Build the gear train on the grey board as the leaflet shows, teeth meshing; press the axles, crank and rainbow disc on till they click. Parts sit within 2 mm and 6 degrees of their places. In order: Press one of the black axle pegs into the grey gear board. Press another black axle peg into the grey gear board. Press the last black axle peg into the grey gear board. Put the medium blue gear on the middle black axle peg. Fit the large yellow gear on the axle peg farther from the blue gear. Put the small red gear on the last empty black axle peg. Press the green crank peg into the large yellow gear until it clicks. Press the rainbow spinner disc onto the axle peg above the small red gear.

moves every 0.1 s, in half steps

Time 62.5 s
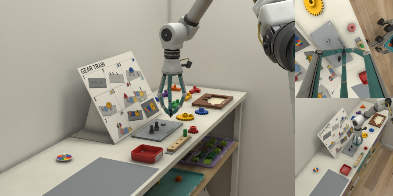C516 R522632679500600500508500400007t500490699i508505699m491506700e577491647

R465508613
R471524592
R480540567
R489546538
R497542518
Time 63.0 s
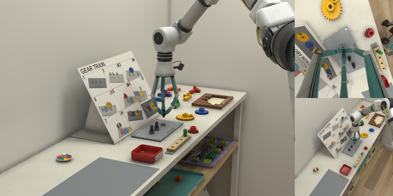C516 R517639695500600500508500400007t500490699i508505699m491506700e574504655

R498526506
R502512501
hold
hold
R503498497
hold
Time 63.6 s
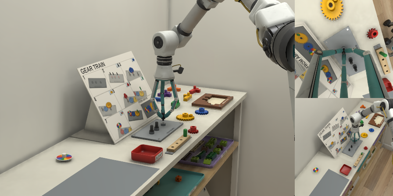C516 R517642696499600500508500400007t500490699i508505699m491506700e573507656

hold
R503502497499500502500
R502506499
R502508499
R502508499
R503508497
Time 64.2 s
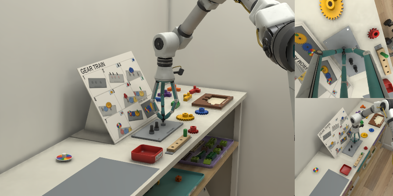C516 R517644696499600500508500400007t500490699i508505699m491506700e573508657

R503508497
R503508497
R503508497
R503508497
hold
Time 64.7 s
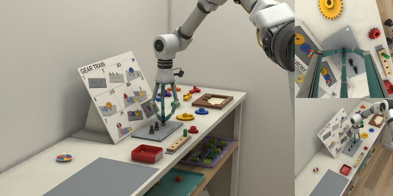C516 R517645695499600500508500400007t500490699i508505699m491505699e573510657

hold
hold
R503510497
R503516497
R503522497
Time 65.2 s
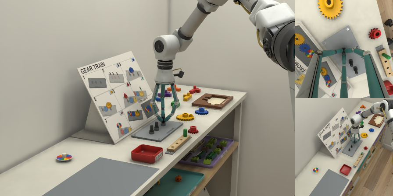C516 R517646695498600500508500400007t500490699i508505699m491506699e573510657

R503524497
R505524497m510493496
hold
R503508497
R503500497
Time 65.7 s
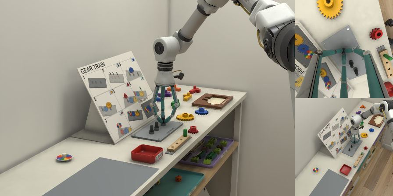C516 R517647695498600500508501400007t500489699i508504699m492505699e572512658

R502494499
R502490499
hold
hold
hold
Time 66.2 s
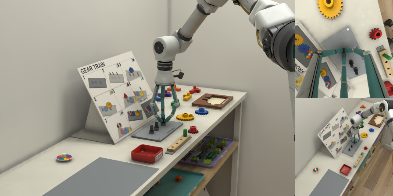C516 R517647696499600500508500400007t500490699i508504699m491506699e573511658

hold
Rt500506498i492495497m507494497
Rt500502499i497498499m502498499
Rt500499500i501500500m499500500
Rt500499500i501501500m499501500
Rt500498500i502501500m499501500
Rt500498500m498501500
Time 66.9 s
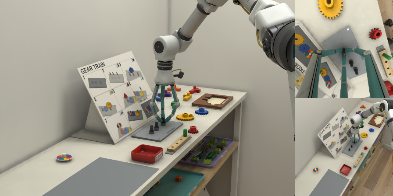C516 R517646696499600500508500400012t500487699i510506700m489507699e573510657

Rt500495500i505503500m495503500
Rt500489500i510506500m490505500
Rt500489500i511507500m490505500
Rt500492500m493504500
hold
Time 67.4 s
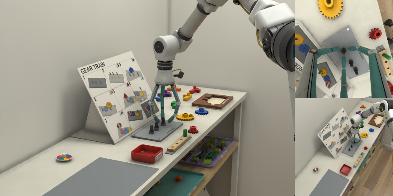C516 R517646696499600500508500400038t500474699i522513700m478513700e573510657

hold
R502494499
R502480499
R504460501
R514440510508498500500
R531428524518498501500
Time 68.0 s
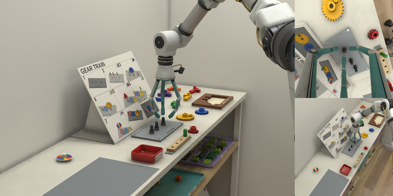C516 R518641697499600502509502400039t500474699i522513700m478513700e574507656

R555440547530496503500
R574458568541494504500
R585480579544494505500
R587490582549492504500
R585496579549494504500
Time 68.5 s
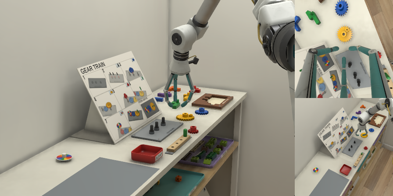C516 R532634713495595530512530406039t500474699i522513700m478513700e578495650

R584498577550492506500
R584498577550494506500
R585500579550492508500
R587500582550494508500
R588504582548494508500
